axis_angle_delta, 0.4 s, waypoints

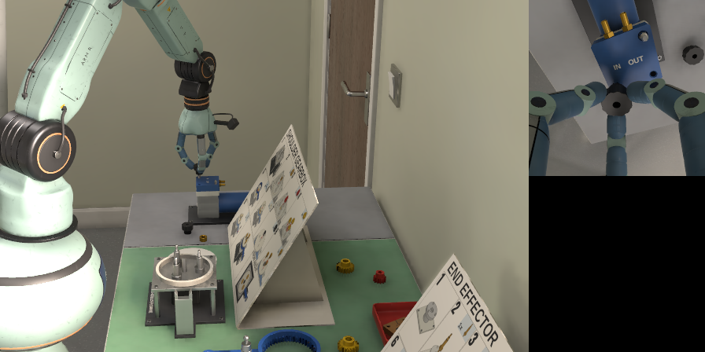R 389 236 132, 1 1 -100, -93 -36 -1, 22, tips 0 -19 146, 16 9 146, -17 9 146. Base. Camera -162 -1460 878, 36 84 -40, 92 -39 0

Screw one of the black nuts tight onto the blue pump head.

position: 0.0 0.0 -0.8; gripper: 0.7; thumb: 0.0 0.9 -0.4; index: -1.2 -0.6 -0.6; middle: 1.0 -0.7 -0.5
base: 0.0 0.0 0.0
